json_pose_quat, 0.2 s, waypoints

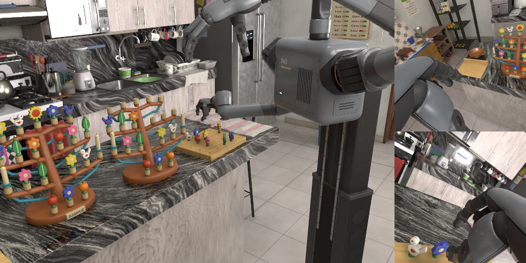R 197 -675 177, 15 -42 -89, 2 -90 43, 16, tips 17 24 124, 25 69 125, 6 44 75, -13 40 67. L 529 279 641, -2 -34 -94, -96 26 -7, 96, tips 17 13 122, 29 -106 123, 6 -107 125, -18 -107 121. Base. Camera 836 969 743, -33 -88 -35, -93 36 -3
{"right": {"position": [0.197, -0.675, 0.177], "rotation": [0.219, 0.973, 0.024, 0.071], "gripper": 0.016, "thumb": [0.017, 0.024, 0.124], "index": [0.025, 0.069, 0.125], "middle": [0.006, 0.044, 0.075], "ring": [-0.013, 0.040, 0.067]}, "left": {"position": [0.529, 0.279, 0.641], "rotation": [0.115, 0.595, -0.785, 0.131], "gripper": 0.096, "thumb": [0.017, 0.013, 0.122], "index": [0.029, -0.106, 0.123], "middle": [0.006, -0.107, 0.125], "ring": [-0.018, -0.107, 0.121]}, "base": [0.000, 0.000, 0.000]}

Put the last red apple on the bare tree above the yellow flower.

{"right": {"position": [0.197, -0.679, 0.136], "rotation": [0.231, 0.970, 0.024, 0.076], "index": [0.026, 0.069, 0.125], "middle": [0.006, 0.044, 0.074], "ring": [-0.013, 0.040, 0.066]}, "left": {"position": [0.531, 0.278, 0.641], "rotation": [0.115, 0.595, -0.785, 0.130]}}
